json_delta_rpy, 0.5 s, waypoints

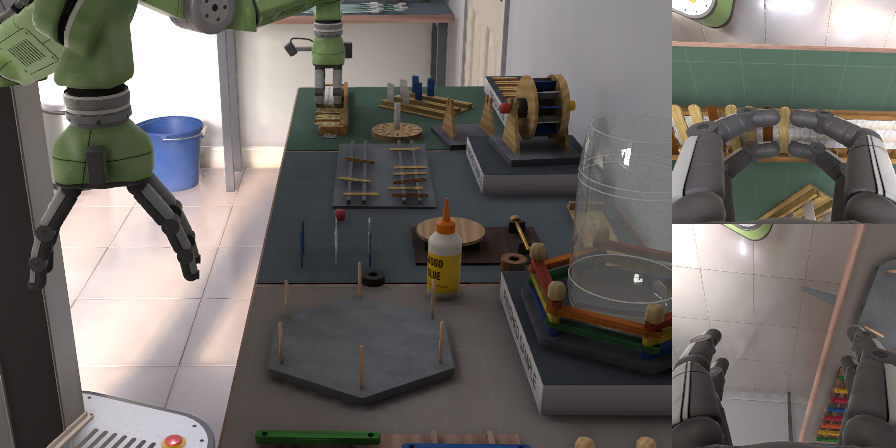R 461 -416 129, 0 0 -100, 89 45 0, 126, tips 18 -74 147, 18 74 147, -18 74 147, -18 -74 147. L 289 610 14, 0 0 -100, -34 94 0, 8, tips 18 13 130, 18 -11 130, -18 -11 130, -18 12 130. Base. Camera 951 -1079 503, -33 86 -39, 93 35 -1

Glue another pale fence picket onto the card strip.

{"right": {"position": {"x": 0.3, "y": -0.1, "z": -0.2}}, "left": {"position": {"x": 2.0, "y": -0.2, "z": 7.4}, "rotation": {"roll": -0.4, "pitch": -0.2, "yaw": 0.3}, "grip": 0.09, "thumb": {"thumb_x": 0.0, "thumb_y": 0.8, "thumb_z": 0.0}, "index": {"index_x": 0.0, "index_y": -1.5, "index_z": 0.1}, "middle": {"middle_x": 0.0, "middle_y": -3.3, "middle_z": 0.8}, "ring": {"ring_x": 0.0, "ring_y": 1.5, "ring_z": 0.1}}, "base": {"forward": 0.3, "left": -0.2, "turn_left": 0.0}}
